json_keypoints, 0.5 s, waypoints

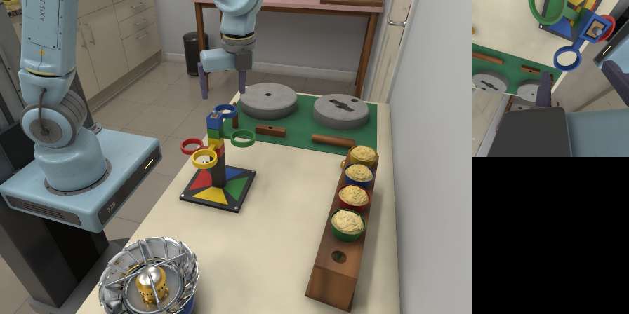R 467 140 243, -1 2 -100, -83 -55 0, 72. Base. Camera 687 -497 568, -27 75 -61, 95 32 -3
{"arm": {"points": [468.4, 137.9, 363.3, 505.3, 165.8, 243.4, 428.6, 115.0, 243.3]}, "base": [0.0, 0.0, 0.000]}

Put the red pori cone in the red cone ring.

{"arm": {"points": [544.9, 97.6, 368.4, 551.8, 144.9, 249.1, 537.1, 54.1, 247.7]}}
